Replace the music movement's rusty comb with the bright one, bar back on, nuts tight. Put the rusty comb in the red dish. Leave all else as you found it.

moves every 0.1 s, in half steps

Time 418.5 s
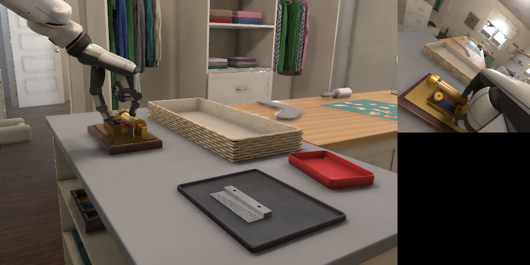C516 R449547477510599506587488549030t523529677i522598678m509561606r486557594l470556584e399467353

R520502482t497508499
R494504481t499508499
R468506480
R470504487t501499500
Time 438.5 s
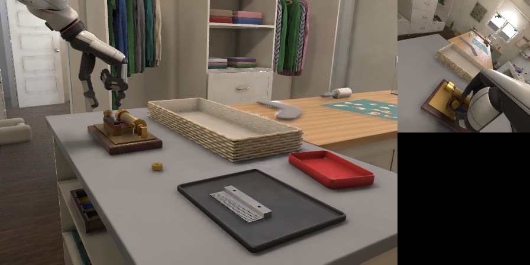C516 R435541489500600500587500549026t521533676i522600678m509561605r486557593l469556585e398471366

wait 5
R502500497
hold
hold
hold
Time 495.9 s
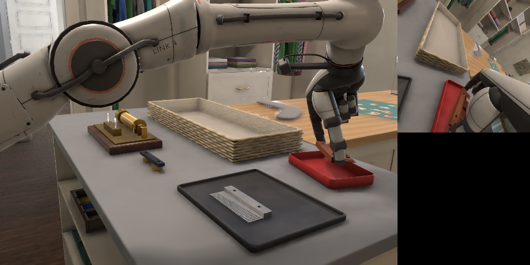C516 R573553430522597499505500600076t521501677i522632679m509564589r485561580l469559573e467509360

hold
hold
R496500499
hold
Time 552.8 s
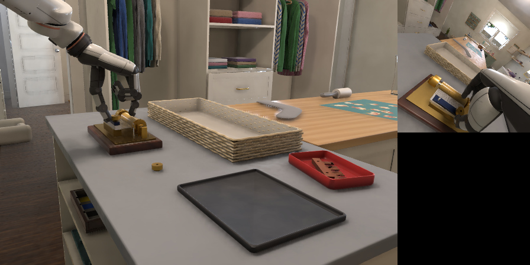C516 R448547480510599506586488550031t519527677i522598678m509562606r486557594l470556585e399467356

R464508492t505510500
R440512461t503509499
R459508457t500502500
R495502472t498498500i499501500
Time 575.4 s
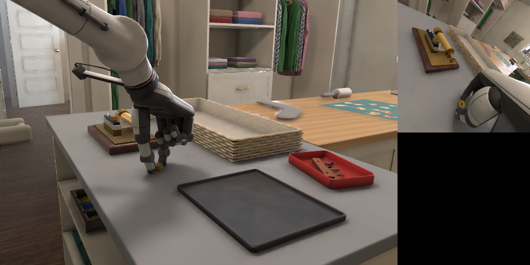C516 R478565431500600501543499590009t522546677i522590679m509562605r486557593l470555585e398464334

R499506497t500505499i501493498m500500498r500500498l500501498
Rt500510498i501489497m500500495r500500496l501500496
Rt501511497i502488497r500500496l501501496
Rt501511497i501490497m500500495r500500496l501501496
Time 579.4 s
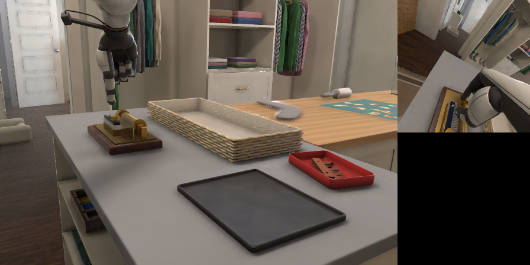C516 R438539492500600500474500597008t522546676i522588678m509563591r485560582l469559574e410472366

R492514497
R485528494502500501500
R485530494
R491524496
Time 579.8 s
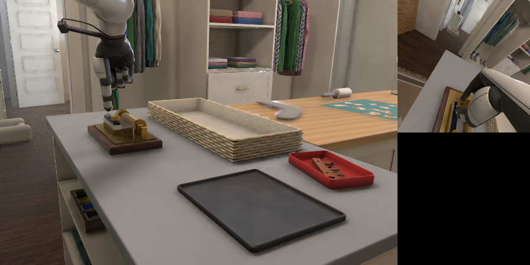C516 R435544491500600501474499597008t522546676i522588678m509563591r485560582l469559574e409472366

R495514497
hold
hold
hold
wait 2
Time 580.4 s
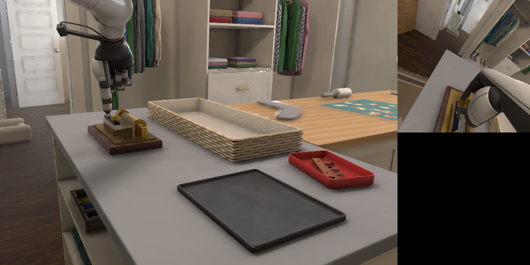C516 R435545491500600501474499597008t522546676i522588678m509563591r485560582l469559574e409472365

R499504497
R499508497
R501512498
R501512498
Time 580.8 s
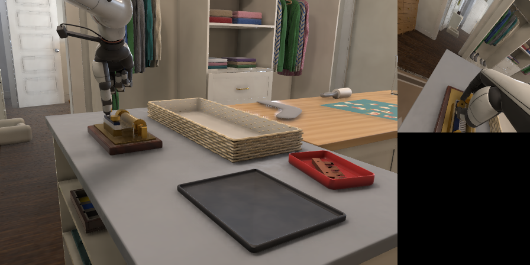C516 R435546491500600501474499597008t522547676i522588678m509563592r485560582l469559574e409472365

R499500497t500505499i501494499r500500501
R499494497t500503499i501495499
hold
Rm500500501
Rt499503499i500493498
hold
Ri501493498
R502502497t500505499i502491498m500500499r500501499
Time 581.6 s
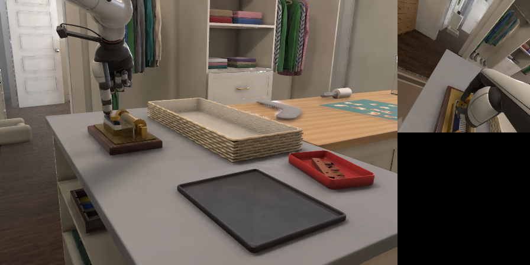C516 R435546491500600501474499597006t522548676i522588678m510563592r486560582l469559574e409472366

R502506497t500506499i502490498m500501498r500501498l501500499
R501510496t500508498i501489497l501501498
R499500497t500509498i501488496m500501498r500501498
R501500498i502487496
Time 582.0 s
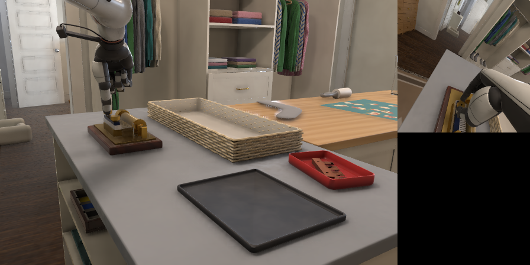C516 R434546491500600501474499597006t522548676i522588678m510564590r486561580l469559573e409472365

hold
Rt500510497
hold
hold
R501496496
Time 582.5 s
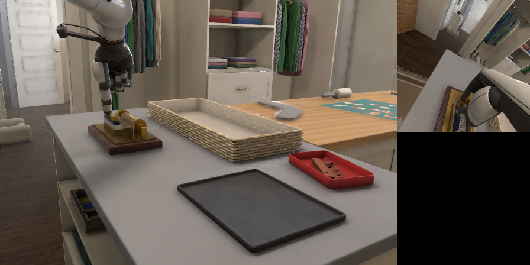C516 R435546491500600501474499597006t522549676i523587678m510564589r486561580l469560572e409472366

R501488496
R502484497
R502486497t500502500i500496499
R501484498m499499501r500499501l500499501
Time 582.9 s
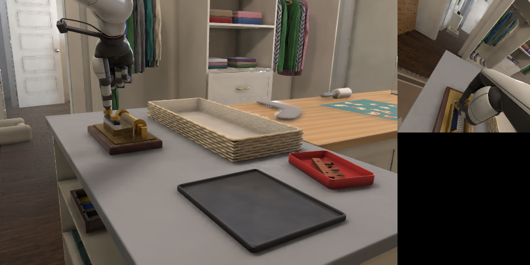C516 R435543491500600501474499597000t522556674i524578675m510564589r486561580l469560573e409472365

R501482498t500501500i499499500
R501490498t499492503i498507503m499498516r500496514l501496512
R501496498i499507503r500497513
Rt500493502m500500512
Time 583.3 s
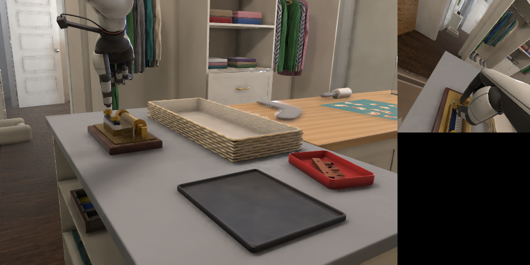C516 R435540491500600501474499597002t521549677i522584678m509561604r486557593l470555584e409472365

Ri500501500
R499502497t500494500i499505500
Rt500489500i499511500
Rt500486500i499514500
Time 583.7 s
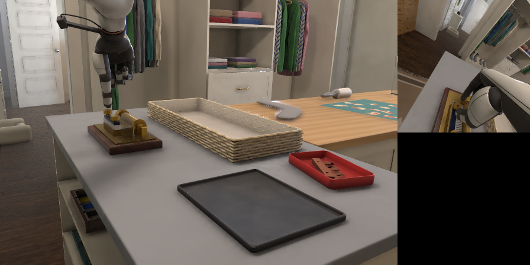C516 R435541491500600501474499597015t521541677i522592678m509562606r486557594l470555585e409472365

hold
Rt500495500
Rt500499500
hold
hold
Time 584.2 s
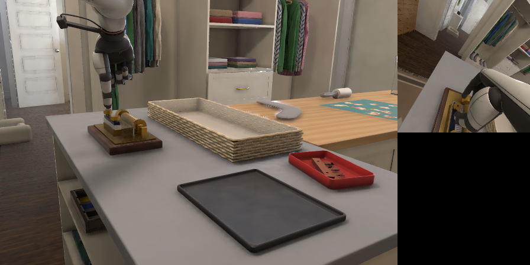C516 R435541491500600501474499597025t521534677i522599678m509562606r486557594l470555585e409472365

R501506498
R503514499
R503520499498500499500
R503520499
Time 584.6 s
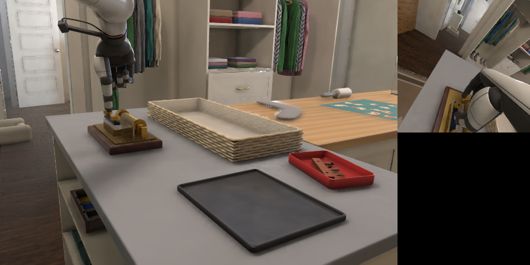C516 R436543491500600500474500597025t521534677i522599678m509562606r486557594l470555585e409472366

R501520498
R499520497
R499514497
hold
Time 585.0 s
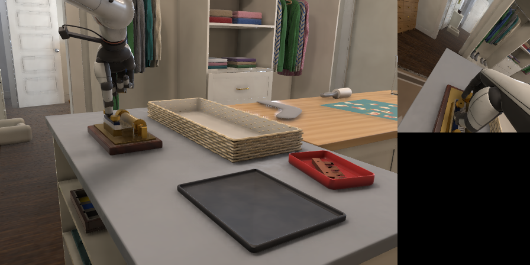C516 R436547491500600500474500597025t521534677i522599678m509562606r486557594l470555585e410472366

hold
Rt500505500i500496500
Rt500510500i500490500
Rt500512500i500488500
Rt500501499i500498499
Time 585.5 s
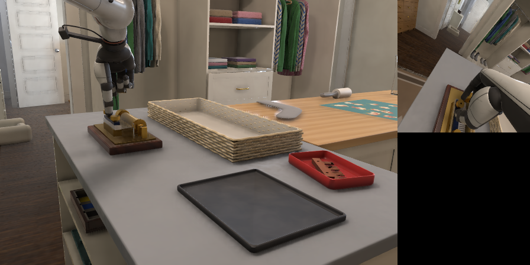C516 R436547491500600500474500597012t521543677i522590678m509562605r486557594l470555585e410472366

Rt501505499i501495499m500500498r500500499l500500499
Rt501509498i501491498m500499495r500500496l501500496
Rt501513497i501487497m500499495l501501496
Rm500500495r500500496l501501496
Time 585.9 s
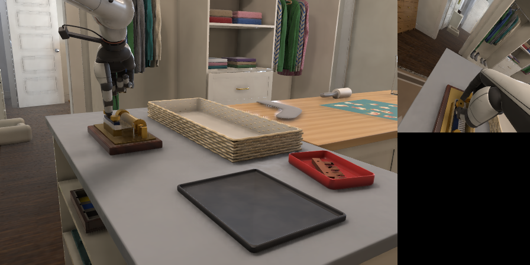C516 R436547491500600500474500597006t522547676i522588678m509561602r486557591l470555582e410472366

Rt501510498i502489497m500500495r500500496l501501496
Rr500500496
Rm500500496r500501496l500501497
Rm500500496r500501496l500501497
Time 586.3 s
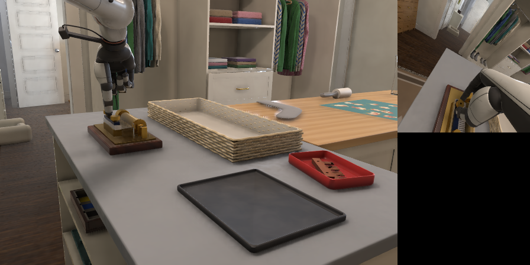C516 R436547491500600500474500597006t522547676i522587678m509562597r486557586l470557578e410472366

hold
Rt500510497m500500496r499501496l500501497
hold
R499502497500504500500m500501497r499502498l500501498
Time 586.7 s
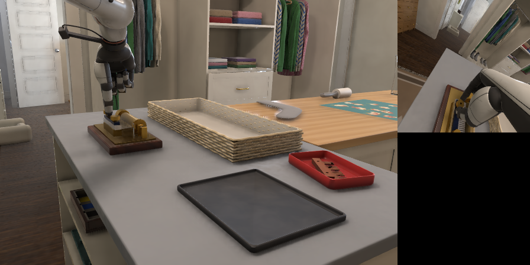C516 R436547491500600500474500597006t522547676i522587678m509562592r486558582l470558574e410472366

R499502497500520500500
R499502497500532500500m500502498r500502499l500501499
R499500497500538500500
R501500498501538498500
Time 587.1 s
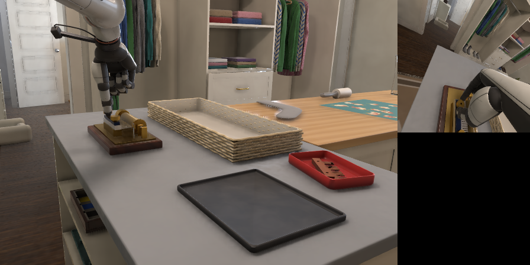C516 R436547491500600499491501600006t520548676i523587678m509564589r486560580l469559572e407471363

R501500498501538498500
R498500499501538498500t504510497
R498500499501538498500
R499500497501536498500
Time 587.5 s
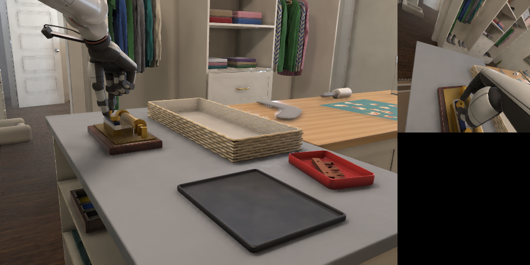C516 R436547491499600500521500598007t520547676i523586678m509564588r486561580l469560572e404469360

R498500499501536498500
R498500499498538499500
R498500499498538499500
R500502500500538500500
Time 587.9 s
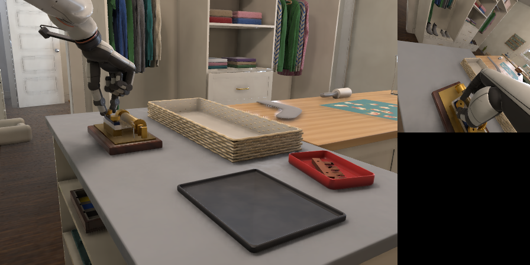C516 R436547491499600500547500588007t521547676i523586678m509564588r486561580l469560572e401469361

R500500500501538498500
R498500499499538497500
R498502499498538499500
R500500500498538499500
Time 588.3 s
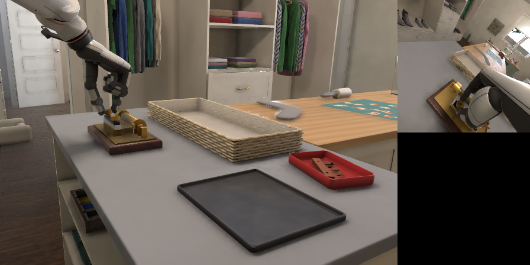C516 R436547491500600501573500568007t520546676i523586678m509564588r486561580l469560572e400470364

R500500500498538499500
R500500500498534499500t503508498i500494498
R500502500498518499500t501502500i500499500
Rt500499500i500501500
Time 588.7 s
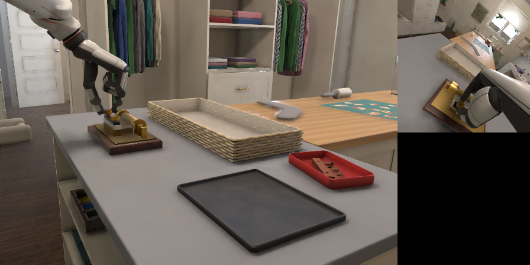C516 R436547491500600500587500550008t520545676i522586678m509564588r486561580l469560572e399472368

Ri500502500
Rt501499500i500502500
Rt501498500i500503500
R499500497t501493500i500507500m500500503r500499502l500499502
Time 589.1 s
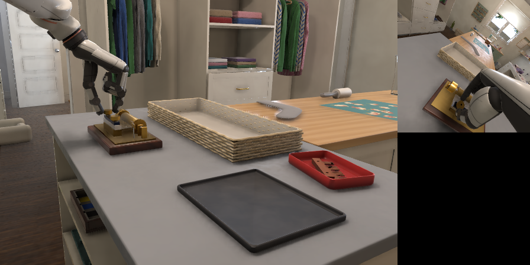C516 R436547492500600500587500550013t520542676i523589678m509564589r486561580l469560572e399472369

Rt501490500i499510500m500495506r500498506l501496504
Rt501493500m500499509r500498505l500498506
Rm499500509r500498509l502497506
Rm499500509l501499507
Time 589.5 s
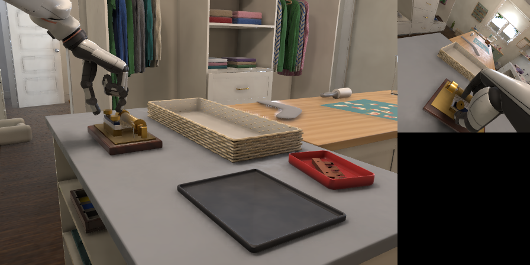C516 R436547492500600500587500550025t521534676i522599678m509562599r486557589l469555580e399472369

Ri500501500m500500503r500499506l501499506
R502502494502500497500m500500503l500500503
R505504482509500487500m500501503r500500502l500500502
R507506473512500482500
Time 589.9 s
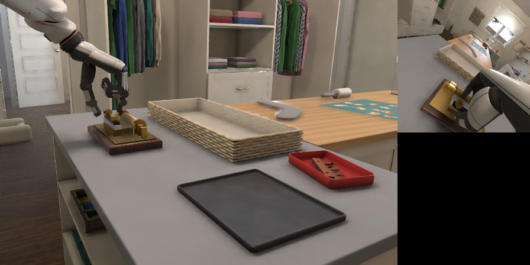C516 R436547490505600502587495550025t521534676i522600678m509561603r486557593l469555584e398471366

R502504480509500487500m500500502
hold
Rm500500501
hold
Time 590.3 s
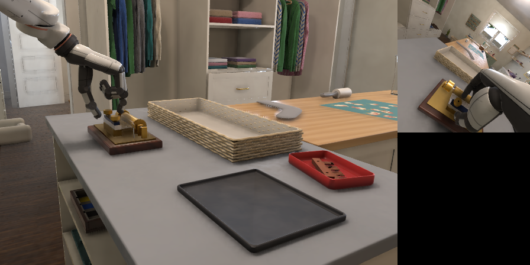C516 R437548488510599506586488549025t521534676i522600678m509561605r486557593l469555585e397469362

hold
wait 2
R521498505
R537496513
R522498518
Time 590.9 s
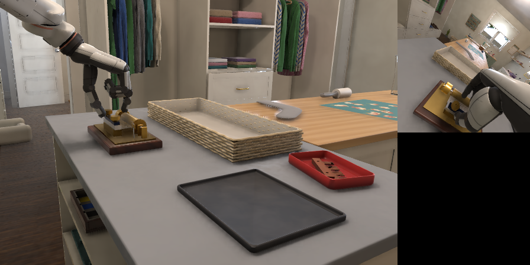C516 R440547489511599506586488549025t521534676i522600678m509561605r486557593l469555585e398470364

R496500517
R485500519
R487500523t504502500
R492502526t506505500
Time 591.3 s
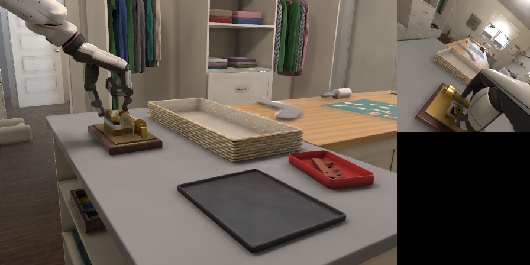C516 R439547494510599506586488550031t517528677i522600678m509561605r486557593l469555585e398472368

R491502523t507508500
R464508489t506510499
R437510457t503510499
R454506454t500502499
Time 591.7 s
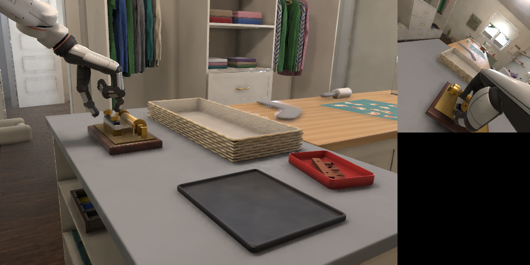C516 R431548493510599506586488549023t524536676i522600678m509561605r486557593l469555585e396471366

R493504468t498498500
R513504475
R512504472i499492499
R508502471t499499500i499491499
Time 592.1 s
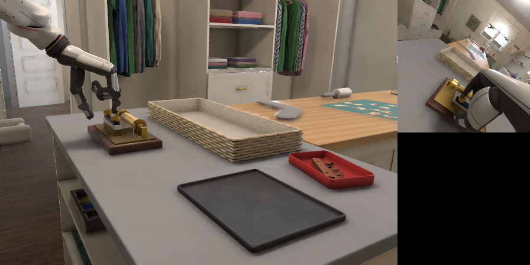C516 R431548488511599507586487550028t522535676i522606679m509562605r486557593l469555585e396469361

R509500477i500489499
R539494507i500490499
R567492537i501492499
R547496537i500499500
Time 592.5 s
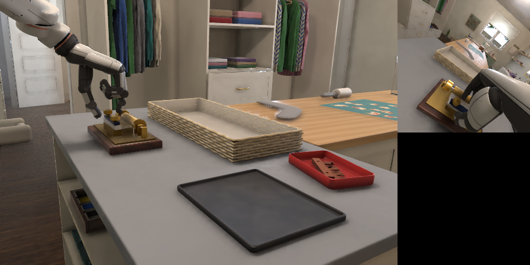C516 R439547489510599506586488549023t522534676i521595678m509561605r486557593l469555585e398470363

R507498525i500503500
R486498520i500504500
R487500523
R492502526t505505500
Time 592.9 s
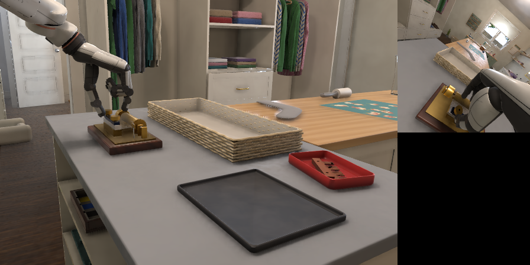C516 R439547494510599506586488550031t517528677i522598678m509562605r486557593l469555585e398472368

R492502522t506508500
R464508489t506510499
R437510457t503510499
R456506455t500502500
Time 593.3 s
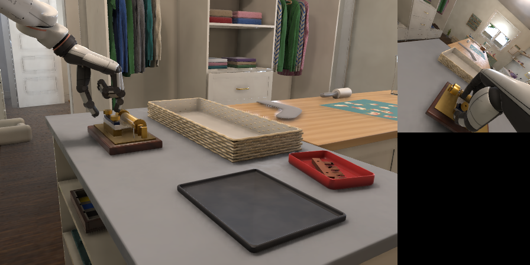C516 R431548493510599506586488549023t524536676i522599678m509562606r486557593l469555585e396471366

R493504468t498498500
R513504475
R512502472i499493499
R506502470t499499500i499491499
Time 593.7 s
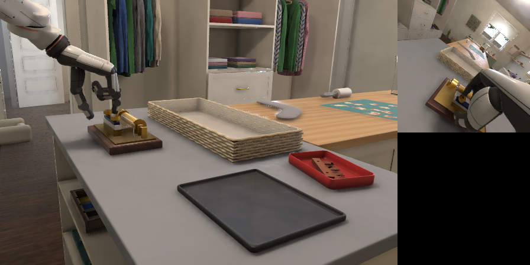C516 R432548488511599507586487550028t522535676i522605678m509562606r486557593l469555585e396469361

R509502477i500490499
R539496507i501490499
R567490537i501492499
R549494538i500499500
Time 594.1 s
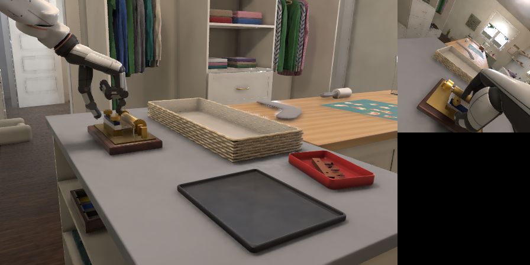C516 R437548487510599506586488549023t521534676i521596677m509561605r486557593l469555585e398470363

R509498526i500503500
R486500520501500498500i500504501
R484500523t504502500
R492502526t506505500
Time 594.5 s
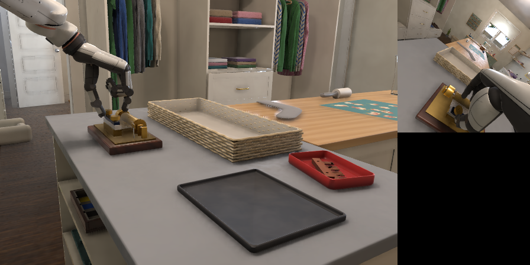C516 R439547494510599505586489550031t516528677i522599678m509562605r486557593l469555585e398472368

R492502522t507507500
R464508489t506510500
R436510456t504510499
R454506454t500503500
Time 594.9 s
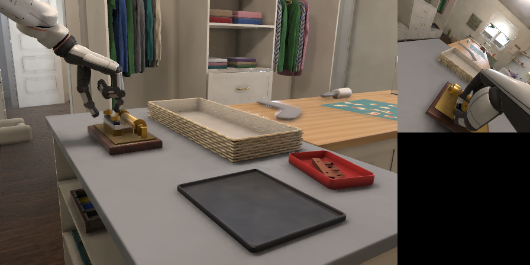C516 R431548493510599506586488549023t524536677i522599678m509562605r486557593l469555585e396471367

R494502469t498499500
R513504475t497497500i499495499
R512504472i499493499
R508502471i499491498
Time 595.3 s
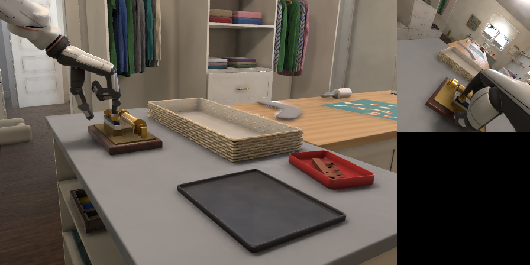C516 R432549487511599506586488550028t522534677i521605679m509562605r486557593l469555585e396469362

R509500477i500490498
R539494507i501490498
R567490537i501492499
R549496538i500499500
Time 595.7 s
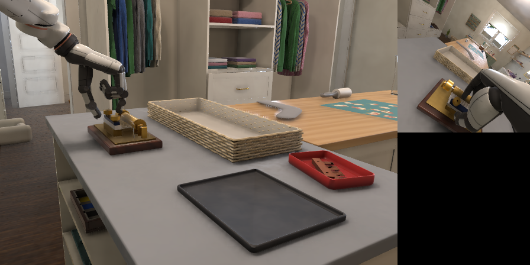C516 R439547489510599506586488549023t521534677i522595677m509561605r486557593l469555585e398470363

R509500526i500503501
R486500520i500504501
R487500523t504502500
R492502526t506505500
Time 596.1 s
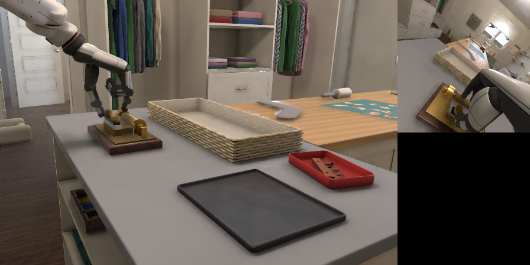C516 R439547494510599505586489550031t517528677i522599678m509562605r486557593l469555585e398472368

R492502522t507508499
R464508489t506510499
R437510457t503510499
R456506455t500502500
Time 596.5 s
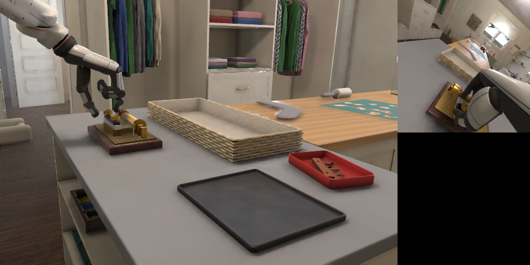C516 R433548494510599506586488549024t524535676i522599678m509562606r486557593l469555585e396471367

R492504470t498498500
R513504475
R513502470t498498500i499492499
R508500471i499491498
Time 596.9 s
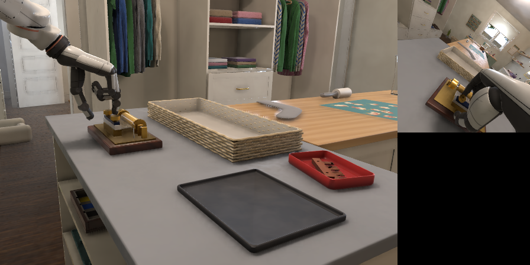C516 R432549487511599506586488550028t522534676i521605679m509562606r486557593l469555585e396469362

R507502476i500490498
R521498498i501490498
R535496519i501492499
R528498519i500498500
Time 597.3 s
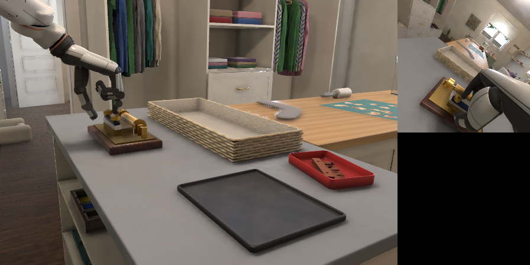C516 R435548486511599506586488549023t521534676i521596677m509561605r486557593l469555585e397469362

R514500505i500503501
hold
Ri500503501
hold
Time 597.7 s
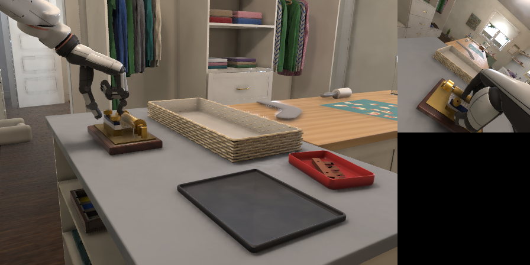C516 R437548488510599506586488549025t521534677i522599678m509562605r486557593l469555585e397469362

hold
hold
R519498508
R532496517
R519498518
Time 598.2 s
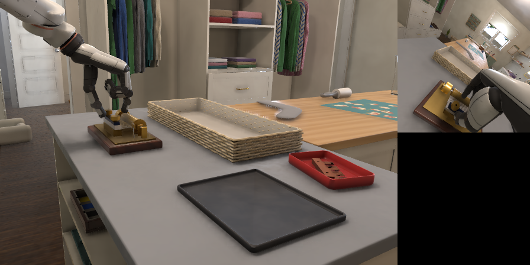C516 R441547490510599506586488549025t521534677i522599678m509562605r486557593l469555585e398470365

R496500517
R485500519
R486502524t504502500
R492502526t506505500
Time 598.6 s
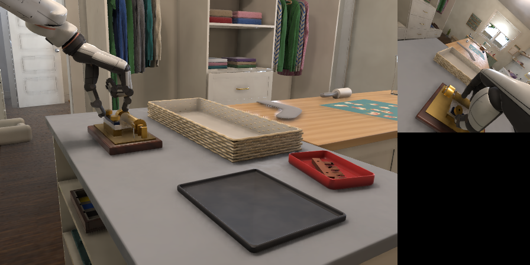C516 R439547494510599505586488550031t516528677i522599678m509562605r486557593l469555585e398472368

R492502522t507508500
R465508491t506510499
R439510458t504510499
R456506455t500503500
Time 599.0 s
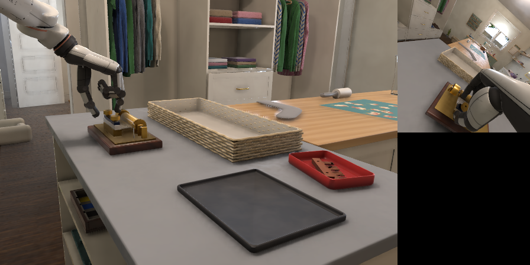C516 R432548493510599506586488549023t524536676i522599678m509562605r486557593l469555585e396471367

R492504470t498498500
R511504476t497497500
R514504473i499494499
R509502470t499499500i499492498
